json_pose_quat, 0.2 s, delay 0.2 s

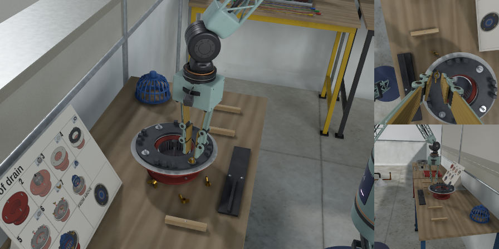R 703 229 154, 1 -1 -100, 96 -27 1, 26. Base. Camera 517 1266 931, 16 -82 -55, -97 -23 5
{"arm": {"position": [0.703, 0.229, 0.154], "rotation": [0.006, 0.798, 0.603, 0.002], "gripper": 0.026}, "base": [0.000, 0.000, 0.000]}

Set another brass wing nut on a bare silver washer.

{"arm": {"position": [0.696, 0.248, 0.165], "rotation": [0.063, 0.604, 0.794, -0.024], "gripper": 0.020}}
